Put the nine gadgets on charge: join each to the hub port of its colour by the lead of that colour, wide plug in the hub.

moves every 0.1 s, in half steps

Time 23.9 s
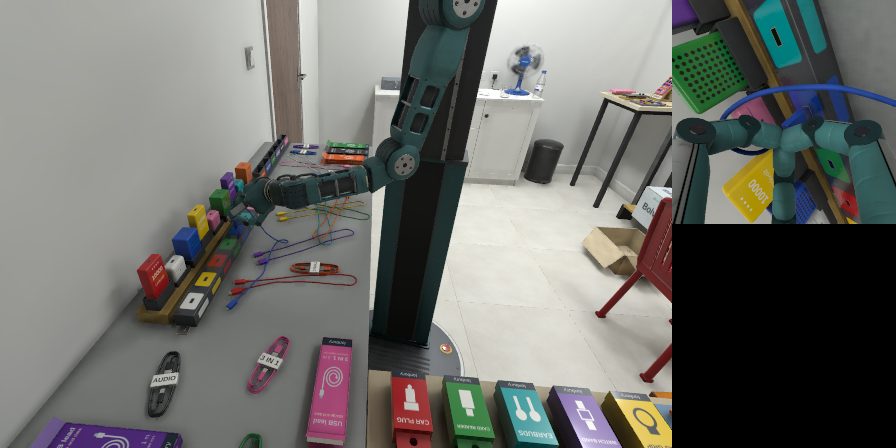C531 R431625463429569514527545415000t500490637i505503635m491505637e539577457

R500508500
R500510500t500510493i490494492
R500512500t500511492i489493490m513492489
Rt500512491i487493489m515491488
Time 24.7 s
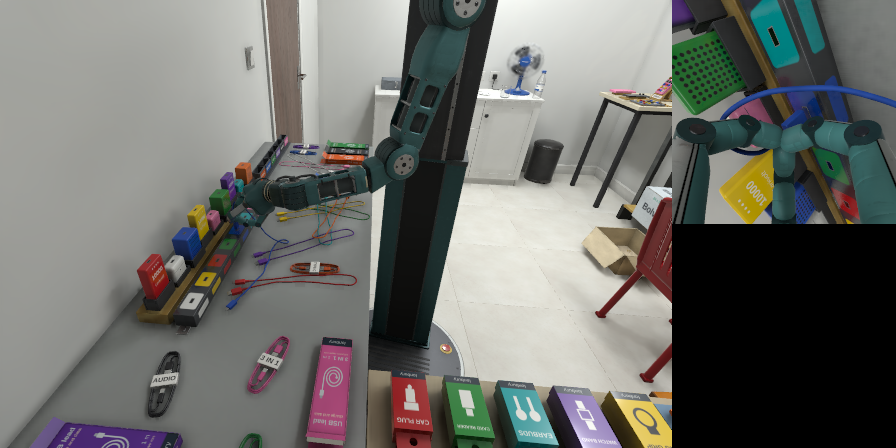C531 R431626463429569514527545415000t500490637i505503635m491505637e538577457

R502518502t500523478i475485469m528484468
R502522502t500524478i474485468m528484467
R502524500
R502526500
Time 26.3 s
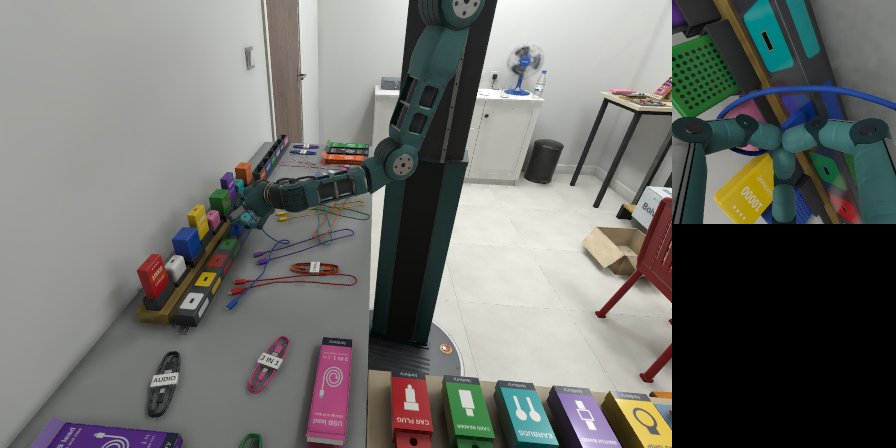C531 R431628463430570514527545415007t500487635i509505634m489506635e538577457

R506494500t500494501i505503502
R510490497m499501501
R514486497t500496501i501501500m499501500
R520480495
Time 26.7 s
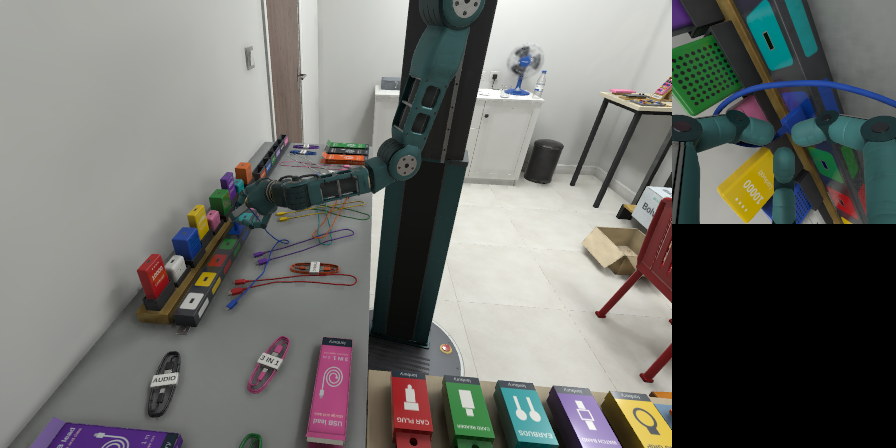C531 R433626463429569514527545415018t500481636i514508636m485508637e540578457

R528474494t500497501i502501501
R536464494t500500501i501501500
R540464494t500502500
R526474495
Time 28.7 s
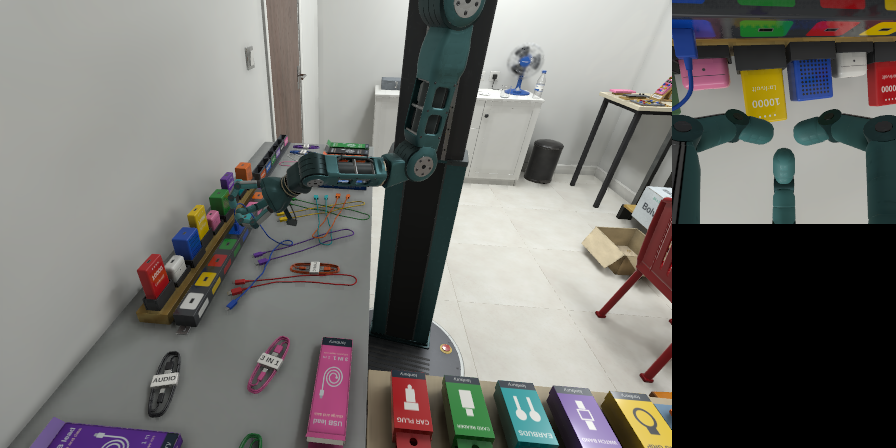C531 R436609443408535483491439421020t500481637i515509636m485509636e551579460

R496488462422528504500
R496490462424528500500
R496492462424530496500
R498494462423530492500
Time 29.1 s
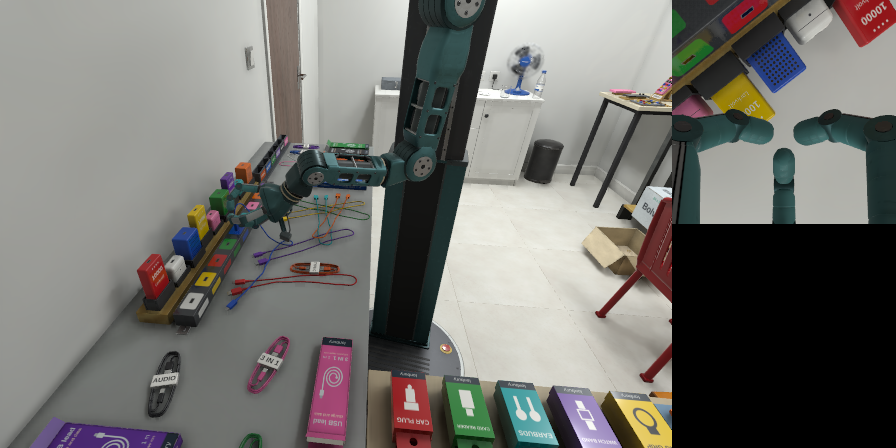C531 R435607436404525486480407468020t500481637i515509636m485509636e550579459

R498496462423530490500
R498496462425530486500
R498498460425532484500
R500498462427532480500
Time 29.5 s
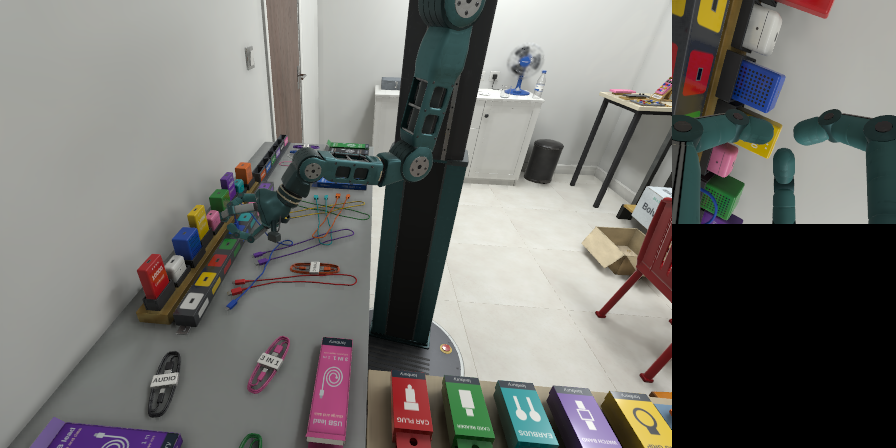C531 R435606428404528494471408525020t500481637i515509636m485509636e547579458

R500502462427530476500
R500500462428530472500
R502504464430530470500
R502504462432530466500
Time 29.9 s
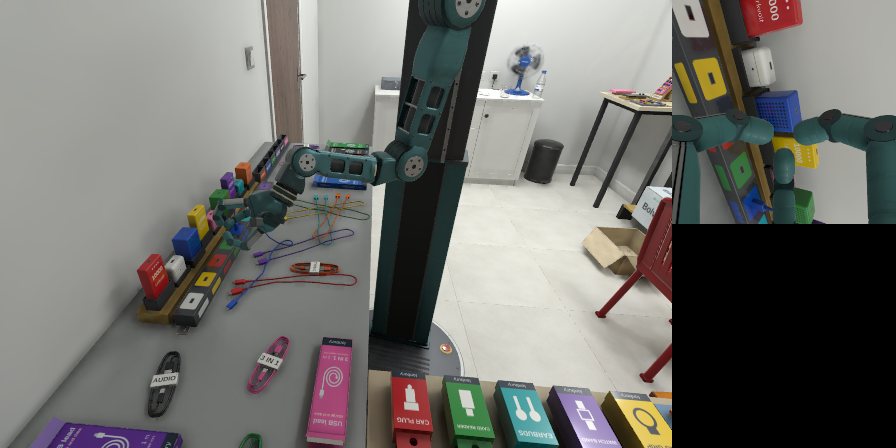C531 R435607420410544497468439573020t500481637i515509636m485509636e543578457

R502506464432530464500
R504508462434530460500
R506510464435528458500
R508514463437528454500
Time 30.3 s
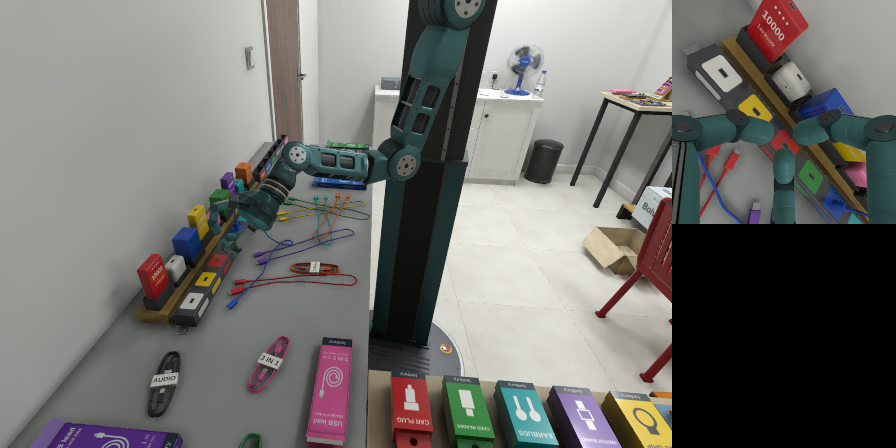C531 R436609412424564489477489597020t500481637i515509636m485509636e539577456

R508516465441528449500
R510520465443526447500
R512524467445526445500
R516532469447528443500
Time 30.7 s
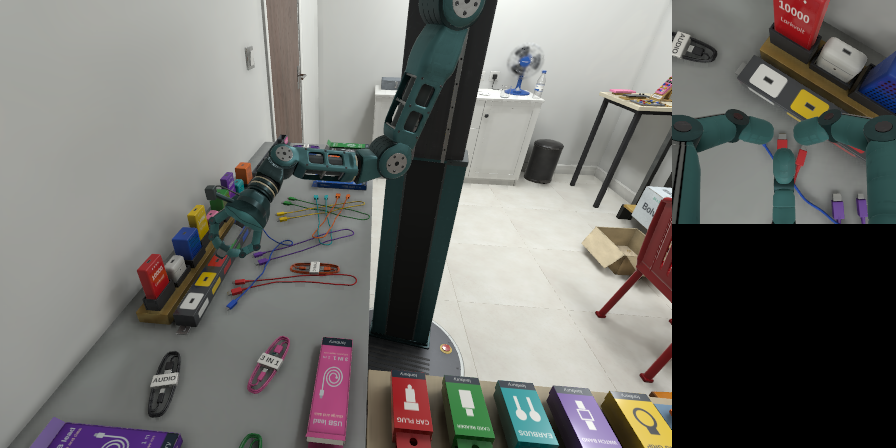C531 R439614405448581471500534594020t500481637i515509636m485509636e533575455

R518542471451528441500
R521558475454528437500
R521568479460528438500
R517570485473520455500
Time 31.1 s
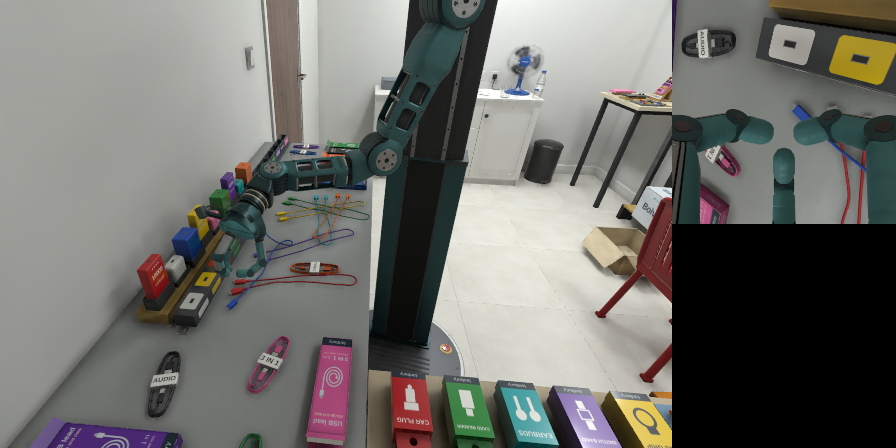C531 R444625398477584451538554575020t500481637i515509636m485509636e527573455

R512560493487512475500
R506536500
hold
hold
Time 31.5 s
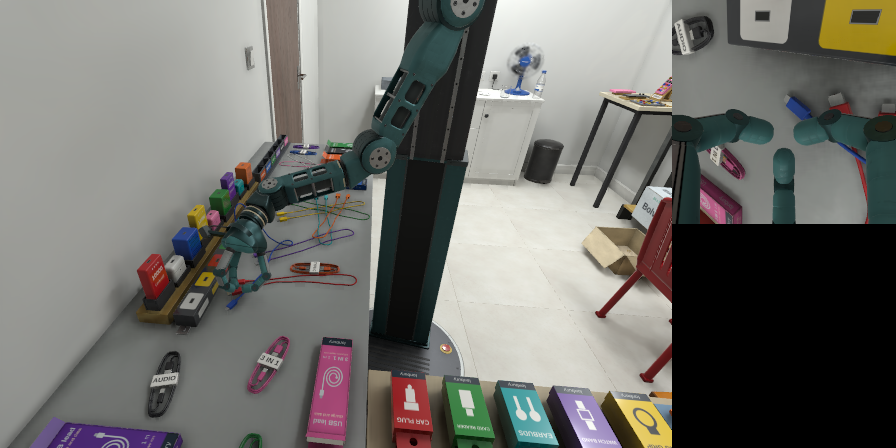C531 R446633398484583447548553569020t500481637i515509636m485509636e524572454

R500500500
hold
hold
hold
hold
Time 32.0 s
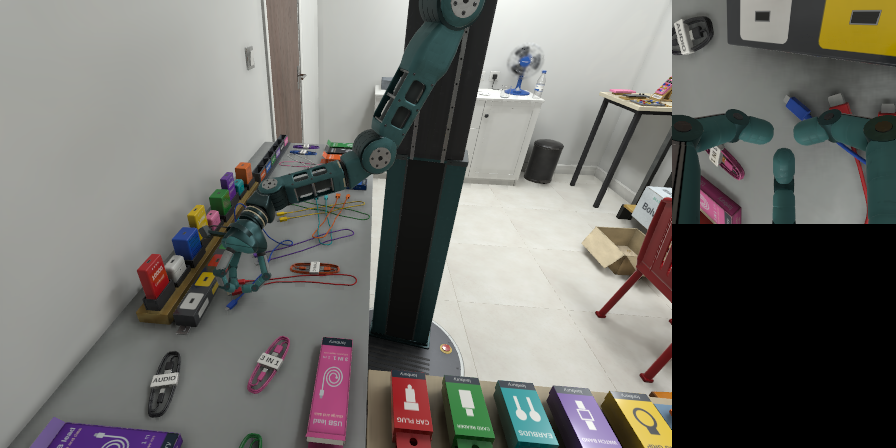C531 R446633398484583447548553570020t500481637i515509636m485509636e524572454

R510506493481504485500
R519516487466508474500
R514522491473508480500
R506524496
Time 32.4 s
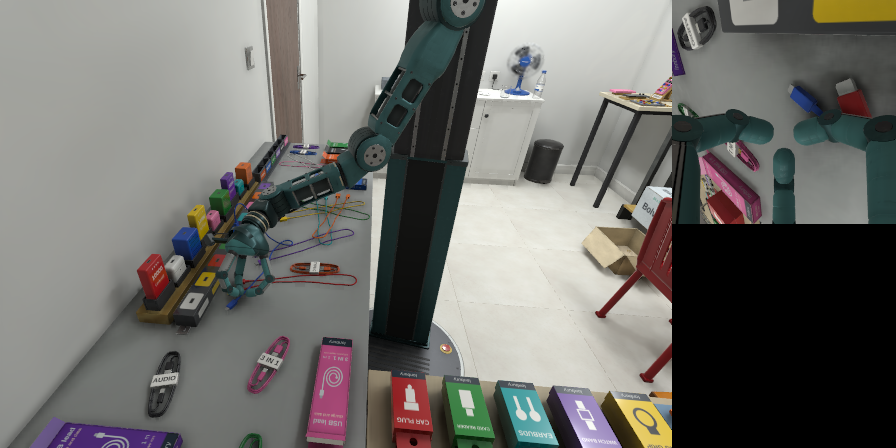C531 R448635395491576435557557559020t500481637i515509636m485509636e520570455

R498516500
R496514504i502501501
R488512509i504502503
R481510513504500502500i506503504
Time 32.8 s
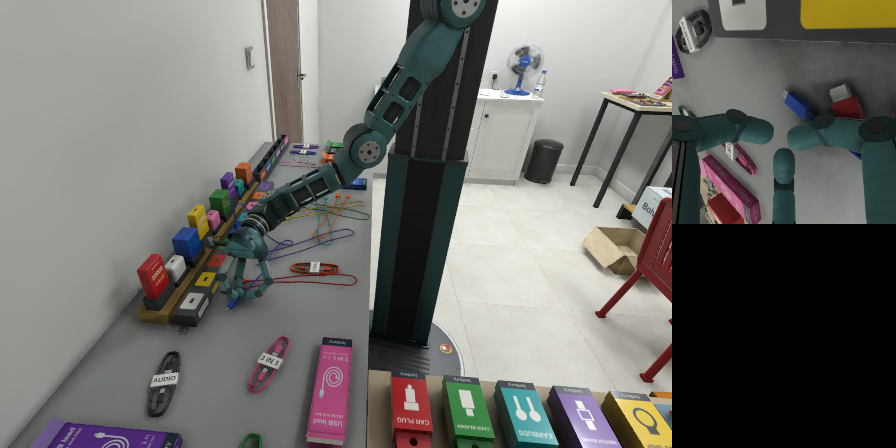C531 R447637396491575435557558558015t500481637i510506633m485509636e517568454

R477510515508498504500i508505505
R479512513512496507500i509505506
R488518507523496515500i510506506
R500522500531496520500i512507507
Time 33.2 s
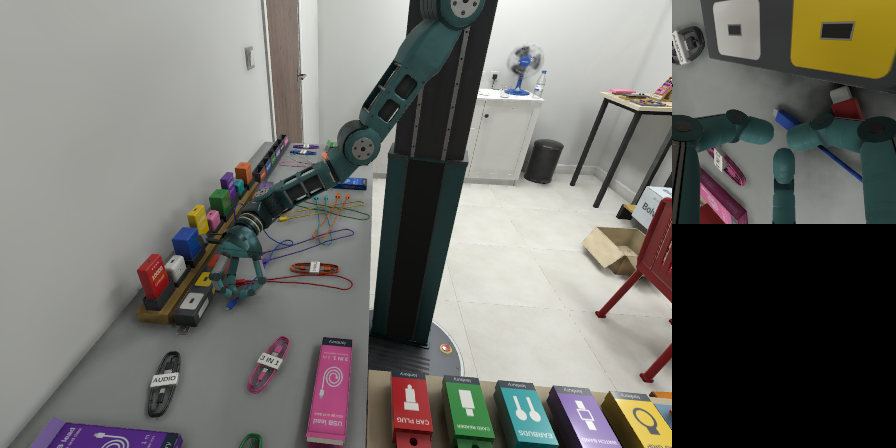C531 R443638398487580442553555565016t500482637i511506634m485509636e515567454

R508522498531498520500i512507507
R508520500527498518500i511506506
R504512500517500511500
R502510502508500506500i506503502
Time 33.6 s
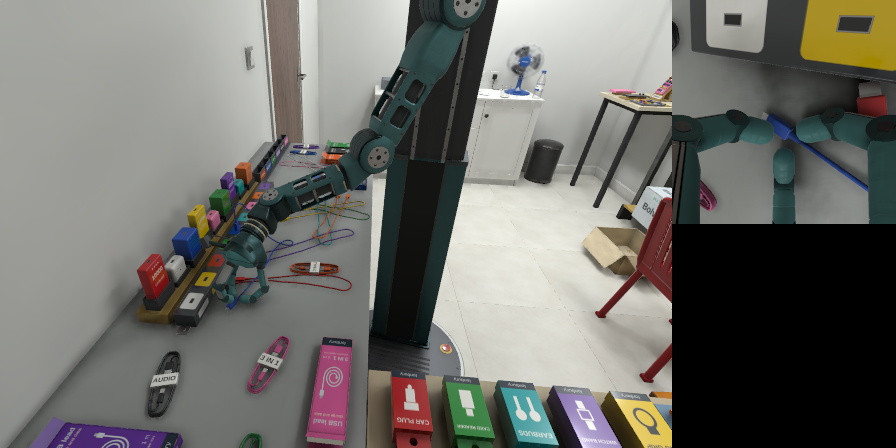C531 R443641398477588458545548575021t500482637i518510638m485509636e522571452

hold
R502510502t500503500i500500501m502499500
R502510502t500505500i496498500m504498500
Rt500505500
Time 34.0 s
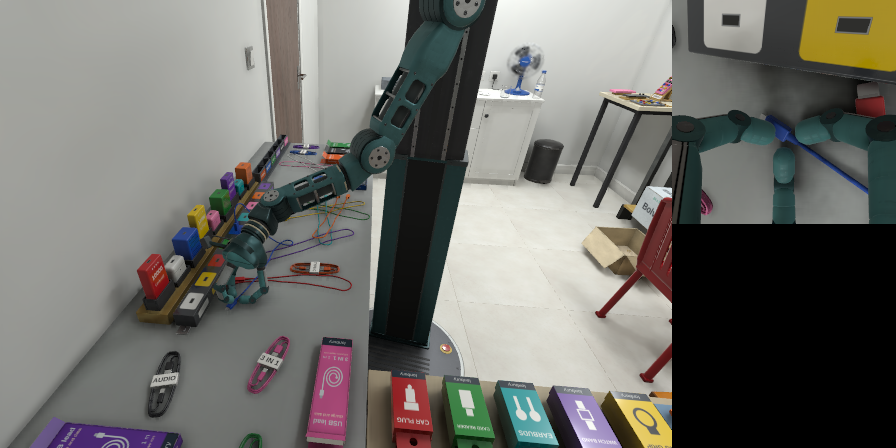C531 R443642398475588459545548575017t500484637i516509636m486508636e522571452

Rt500505500i496498500m504498500
R504508500t500504500i496498500m504498500
Rt500504500i496498500m504498500
Rt500505499i496498500m504498500
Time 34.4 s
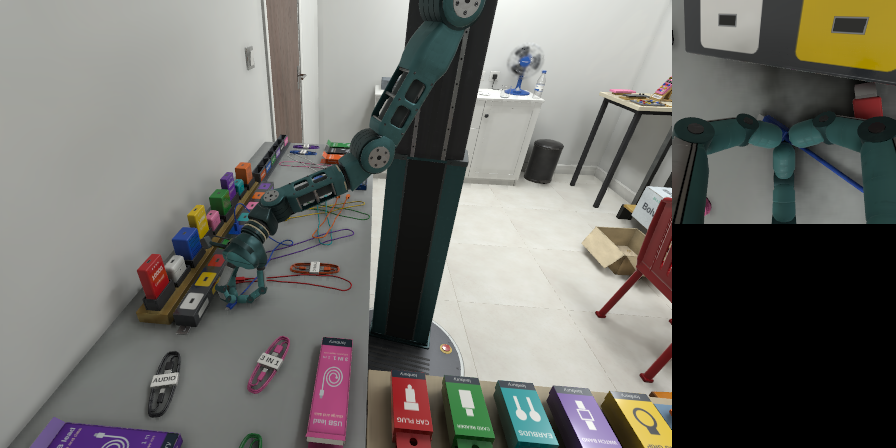C531 R443642399476588459545548575007t500489637i512507636m490506636e522571452

Rt500505500i501500500m500500501
Rt500505500
Rt500499500i499499499m502499499
Rt500501498i495497497m505497496
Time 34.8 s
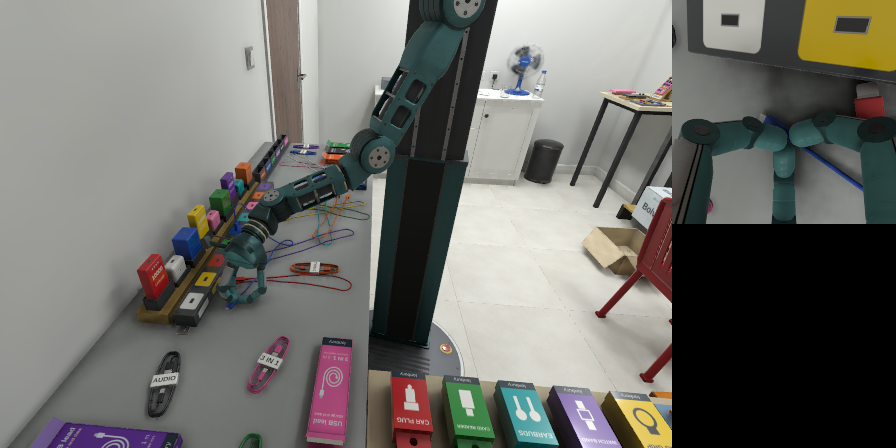C531 R443642398476588458545548575005t500493636i512507636m490506637e522571452

Rt500503497i491495495m508495494
Rt500505497i490494494m510494493
Ri491495494m509495493
hold
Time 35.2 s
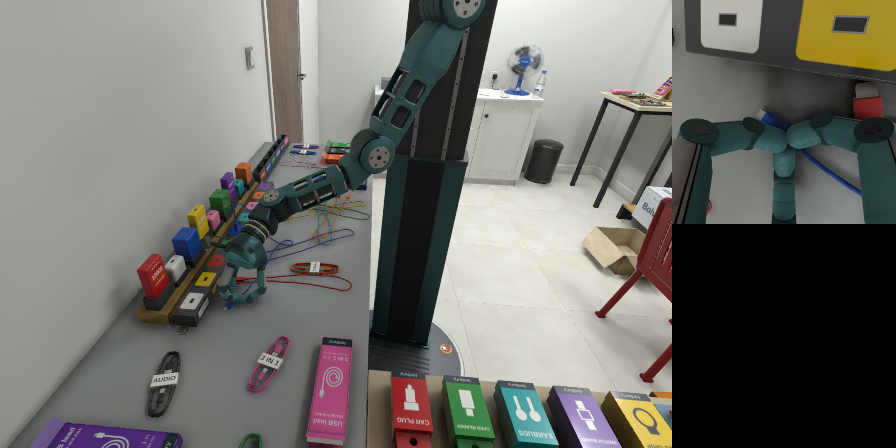C531 R443642399476588459545548575002t500494634i510506636m492505637e522571452

hold
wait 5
R504502498
R504496498
R502488500
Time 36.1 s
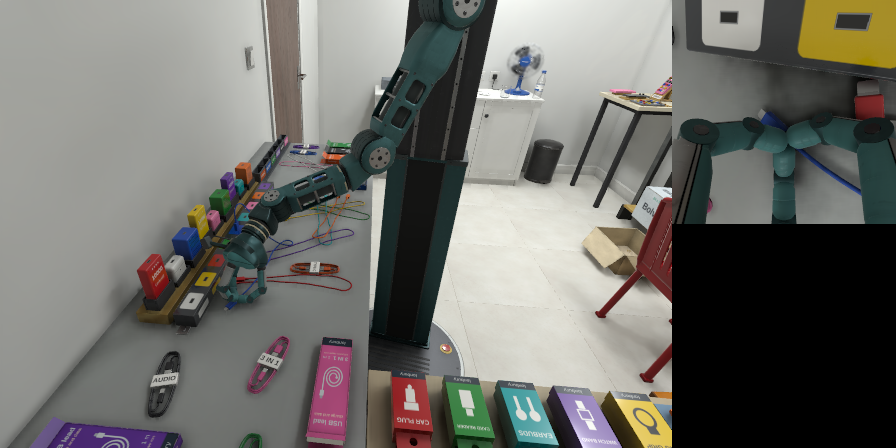C531 R444641398476588459545548575002t500494634i510506636m492505637e523571452

R500478500
R500472502
R502472500
R500482500
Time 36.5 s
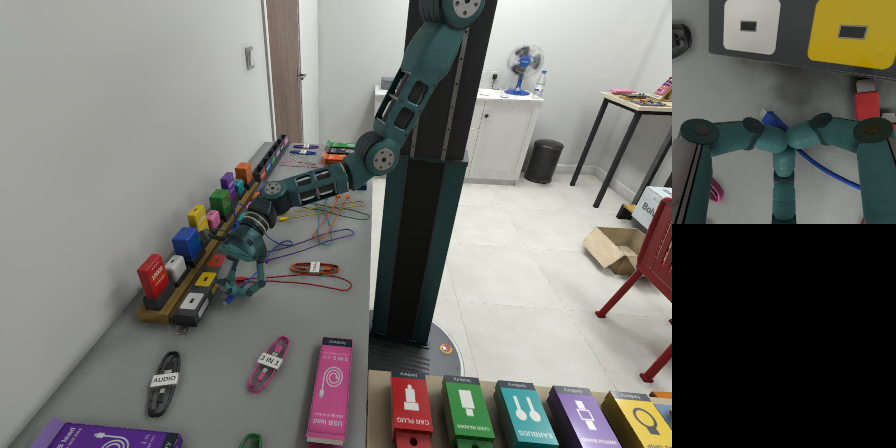C531 R444636398476588459545548575002t500494634i510506636m492505637e525572453

hold
hold
R498472502502496502500t500505497i490494493m511494492
R494446506508492508500t500508494i486492488m515491487
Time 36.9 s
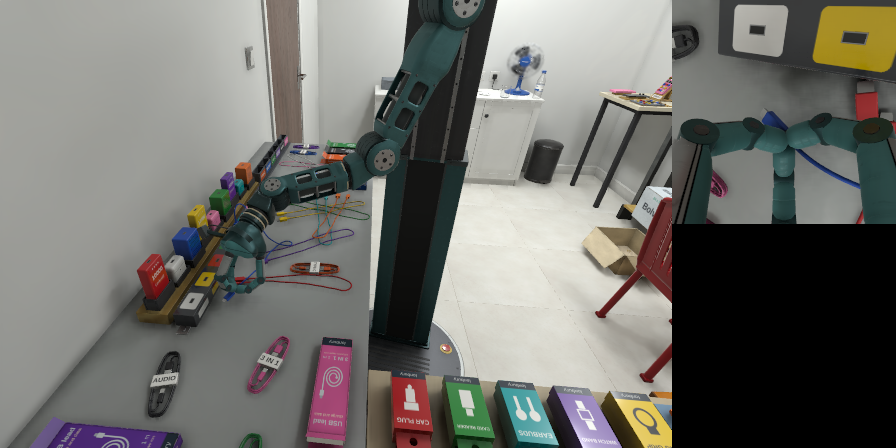C531 R443632399476588459543547577001t500494634i510506636m492505637e526573453

R485428517521476519500t500509494
R473428526536460530500i485492487m516491486
R464434532542450536500
R462448534544446536500
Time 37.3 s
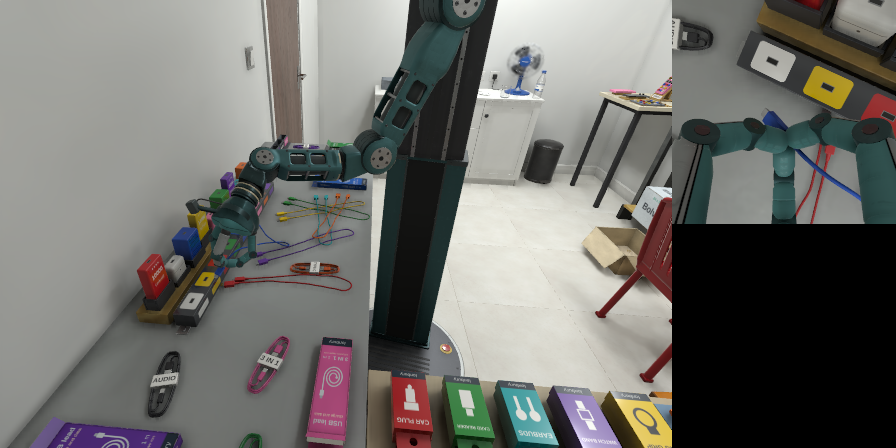C531 R438619405466590473510532594001t500494634i509505636m491505637e524572453

R462456536546444533500
R462458536546444533500
R462458536544444532500
R462460538544442530500
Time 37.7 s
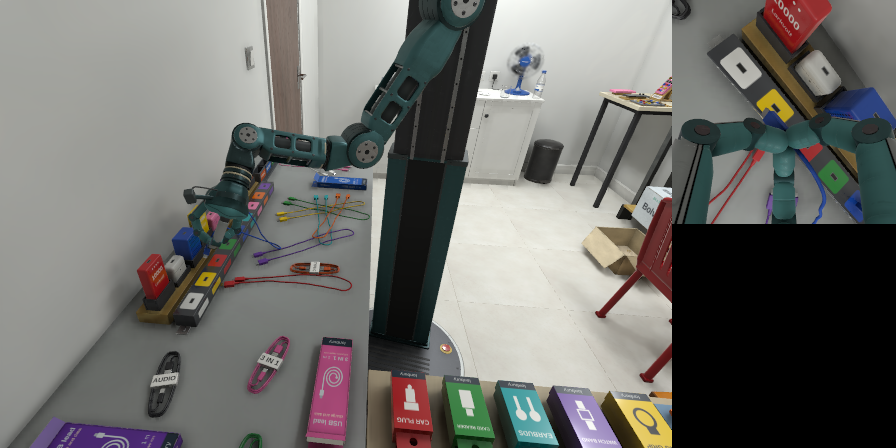C531 R429610412453587485467498595001t500495634i509505636m491505637e516568452

R462464540548442527500
R460466540550444525500
R460470536551446523500
R460474534553450523500
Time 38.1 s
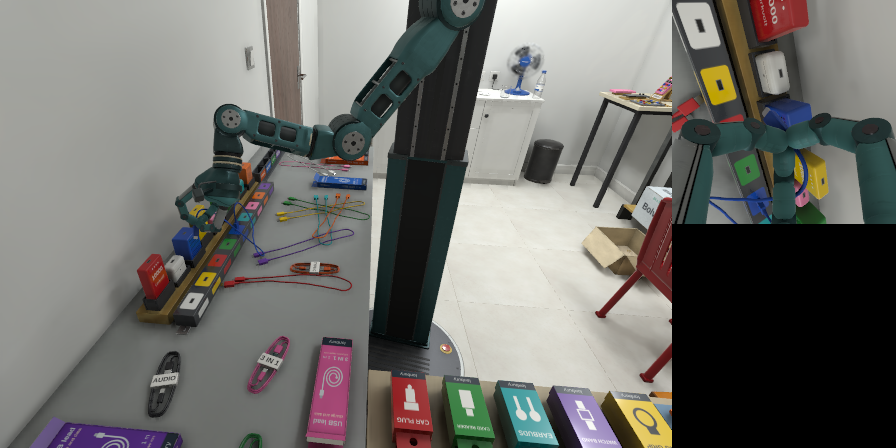C531 R421603421441581494438460567001t500495634i509505636m491505637e508562451

R464480530558454525500
R468486528562458527500
R469494524564462526500
R473502522564468526500
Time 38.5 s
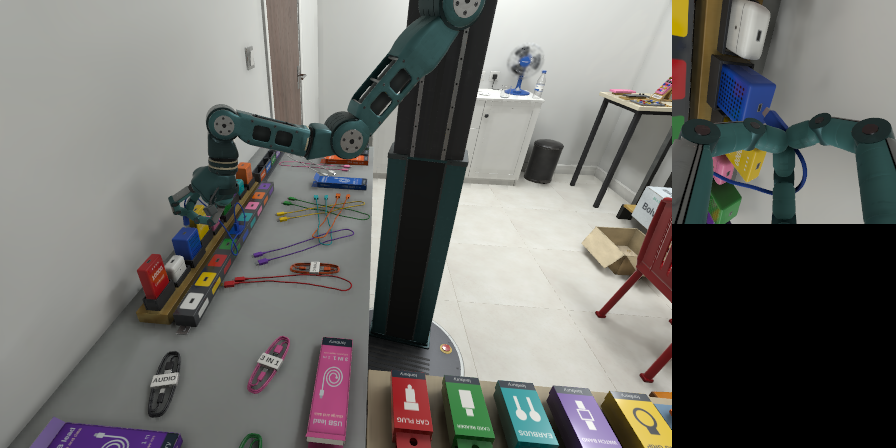C531 R413601427427568507435428523001t500495634i509505636m491505637e506560447

R477516513547476519500
R482528507529486512500
R488520505
hold
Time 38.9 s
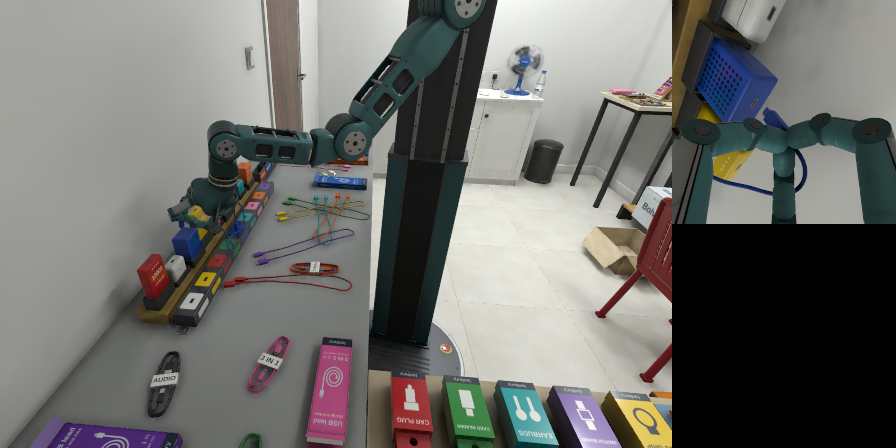C531 R410604429421560512440420504001t500495634i509505636m491505637e507560444

hold
R502500500
hold
hold
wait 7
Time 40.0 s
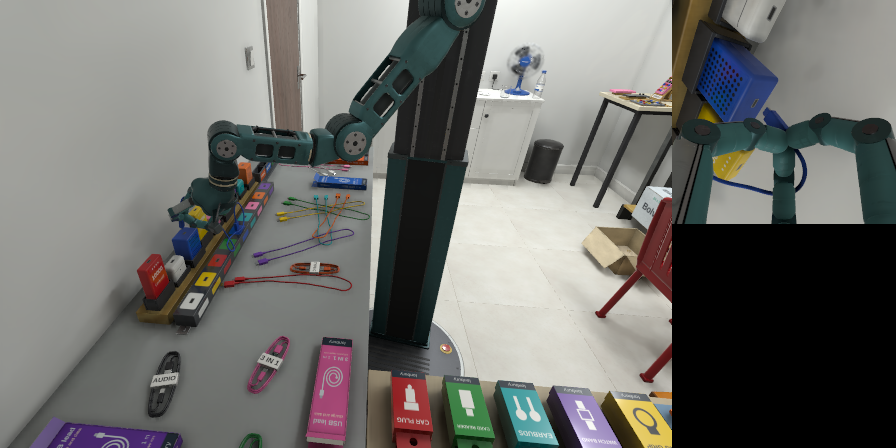C531 R410604429421560513440420504001t500495634i509505636m491505637e507560444

hold
hold
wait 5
R500506502501498490500
R500512502501496482500
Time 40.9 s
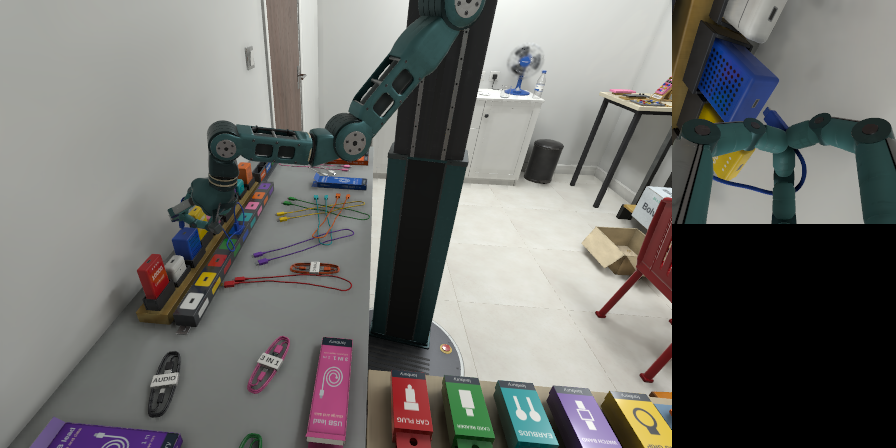C531 R410605429423562512438422503001t500495634i509505636m491505637e506559444

R498512502501496486500
R496512502
R496508504
R498504504
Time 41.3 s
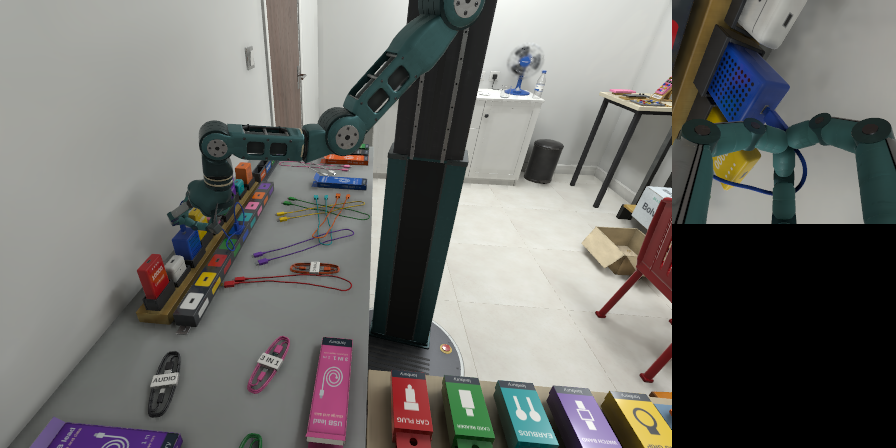C531 R410607429427567511433426502001t500495634i509505636m491505637e503556444

R498504502
R498506502
R498508502
R498510502
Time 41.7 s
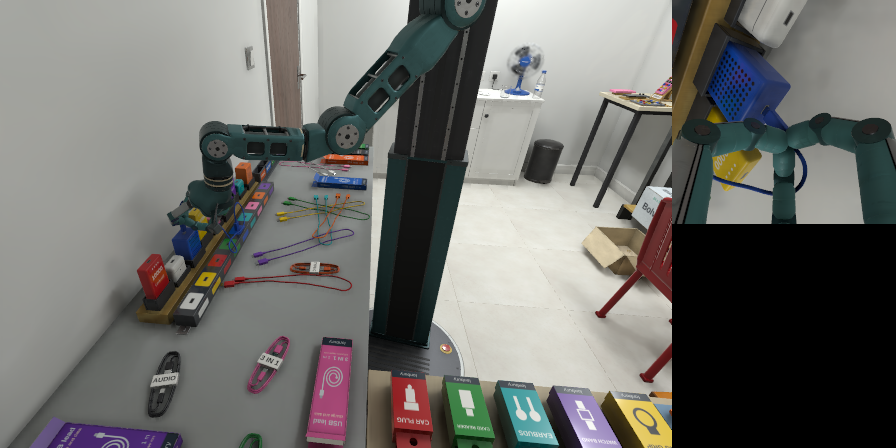C531 R409608430426567511433426502001t500495634i509505636m491505637e503556444

R500512500
R500514500
hold
hold
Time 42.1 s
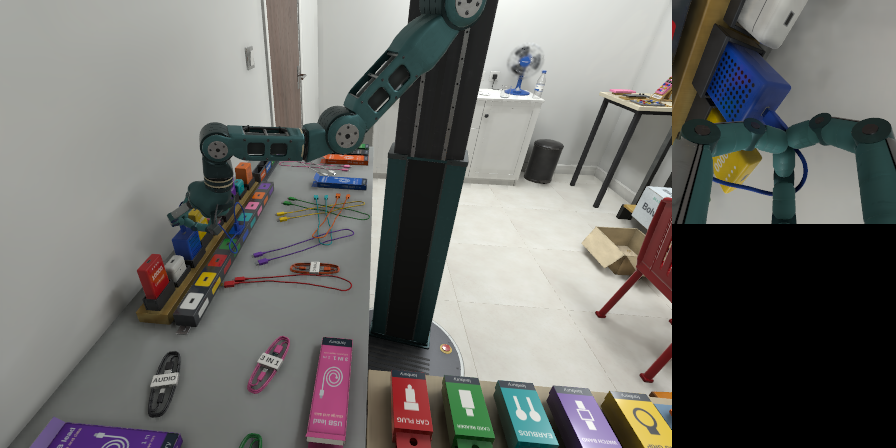C531 R409608430426566511434425502001t500495634i509505636m491505637e503556444

hold
hold
R502516502t500514488i478488478m523487477
R502520502t500519483i473484469m528484467
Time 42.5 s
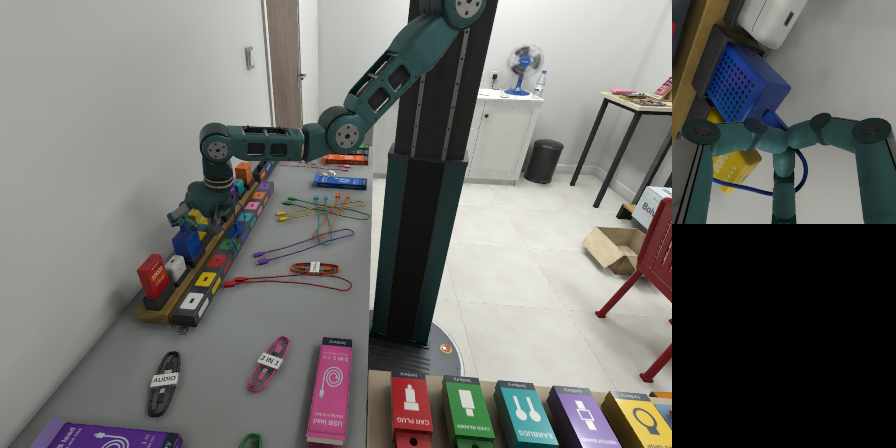C531 R409608430426566511434425502001t500495634i509505636m491505637e503556444

R502522502t500520482i472484467m529483466
R504526502
R504530502
R504534502
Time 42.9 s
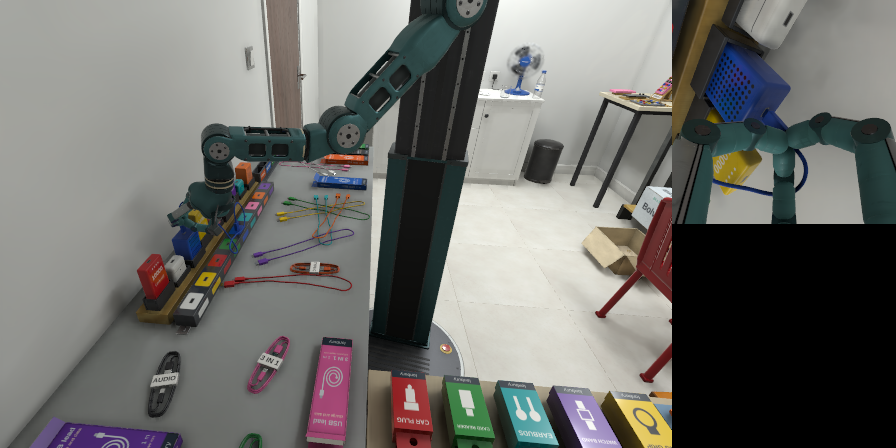C531 R409608430425565511435424502001t500495634i509505636m491505636e503556444

R504536502
R504540502
hold
hold
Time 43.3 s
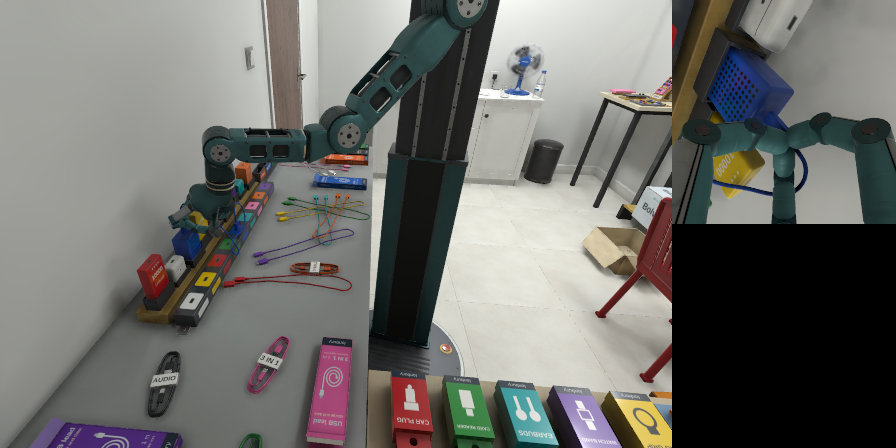C531 R409609429425565511435424502001t500495634i509505636m491505636e503556444

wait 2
R502522502
R502512502t500519483i472484468
R502506502t500513488i478487477m523487476
R502502502t500500498i492495492m509495492
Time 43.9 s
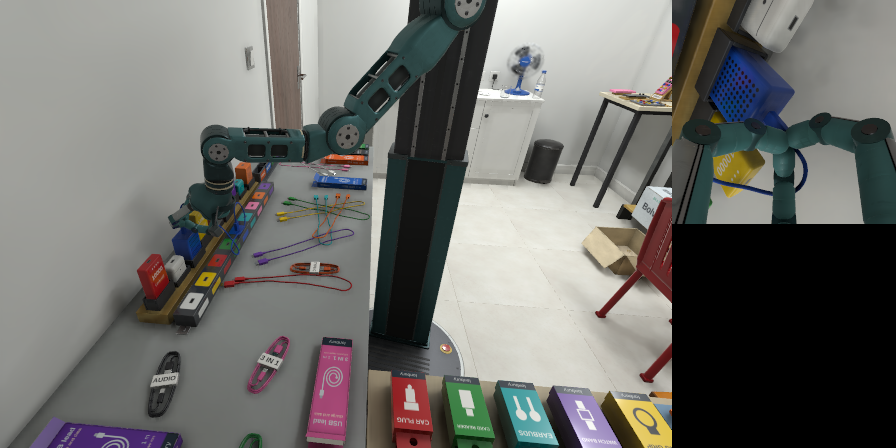C531 R410609429426567511433426502001t500495634i509505636m491505637e503557444

Rt500490502i503502499m497502499
R502502502t500489503i505503500m495503500
R504500502i506503501m494504501
R504496500m495503501
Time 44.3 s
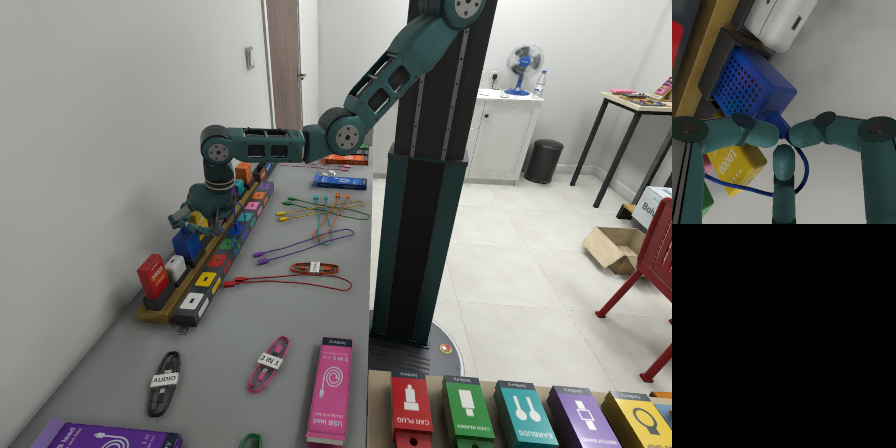C531 R410610430427567511433426502013t500485636i513508636m488507636e503557444

R508490498i501501500
R514484497t500498500i501501500m498501500
R524480497m498501500
R532474496t500498500
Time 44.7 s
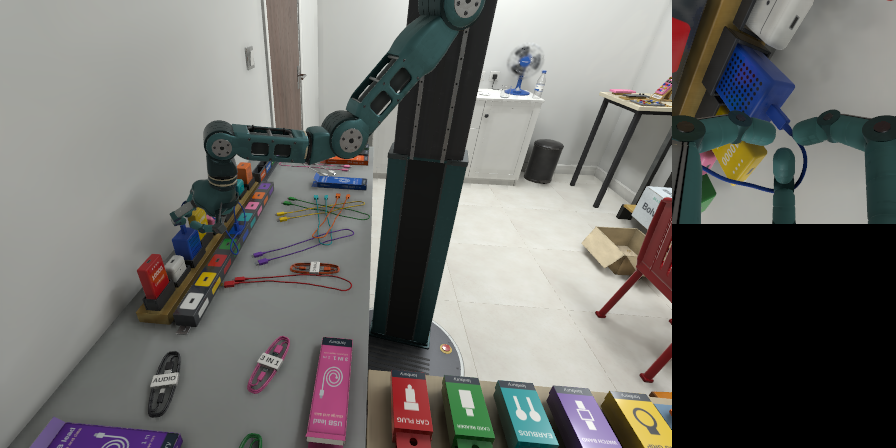C531 R413607429427567511433426502018t500483637i515509636m485509636e506559444

R538466494
R540464494
R526478495
R510492497
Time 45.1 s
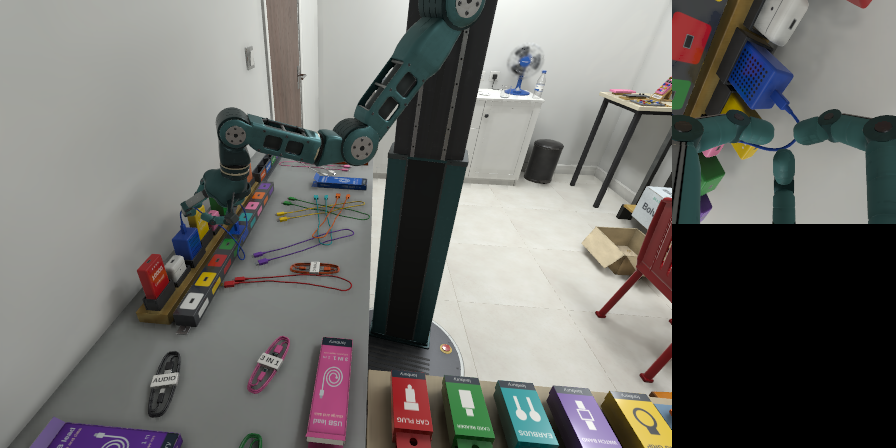C531 R420600428426567511433426502020t500482637i515509636m484509636e511563444

R500500500
hold
hold
hold
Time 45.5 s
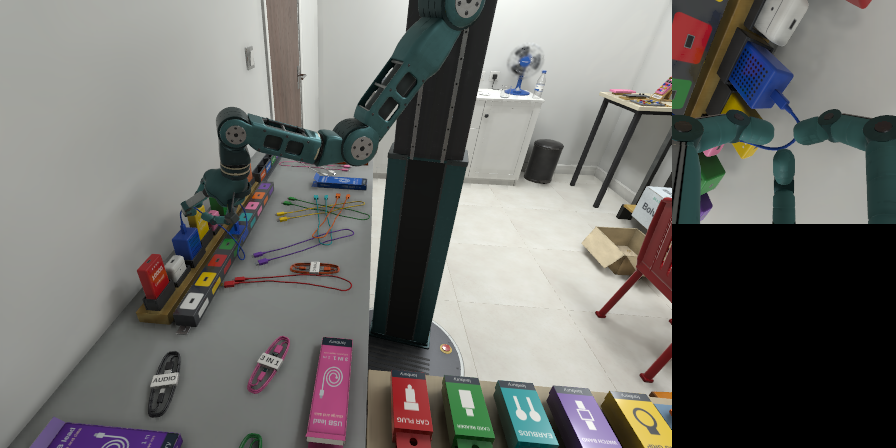C531 R420600428427567511433426502020t500482637i515509636m484509636e511563444

R520512493488510495500
R541528484473522490500t500497500i503501500m498501500
R563542476461532482500t500492500i507504500m494504500
R578550471452540475500t500498500i502501500m498501500
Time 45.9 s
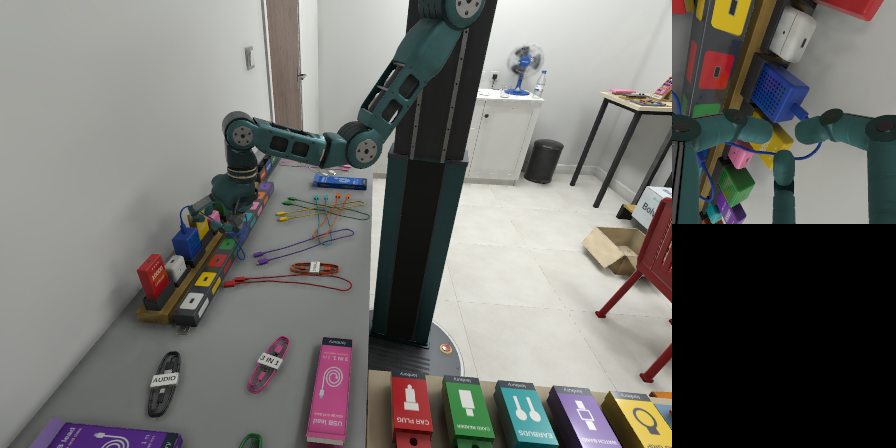C531 R427605425433573509430432522025t500479637i518510636m482510636e514565446

R586556471450544469500t500495500i505503500m495503500
R588556469452544467500t500499500i502501500m498501500
R586556469452546463500t500492500i507504500m494504500
R584556469454548459500t500490503i510506505m490506505
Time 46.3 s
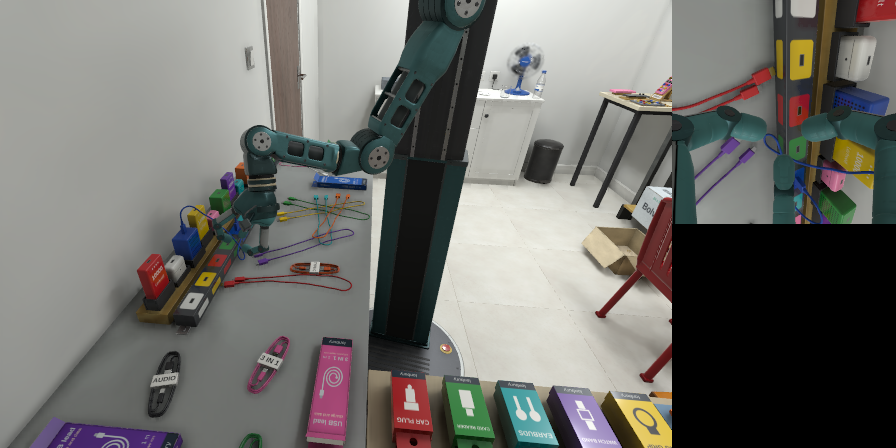C531 R446617418453588500432464563034t500475637i522513636m478513636e522571450

R582554469455548454500t500487509i514508512m486508512
R580550469459548454500t500487513i512507513m488507513
R567542476468542460500
R547528483476530471500t500496505
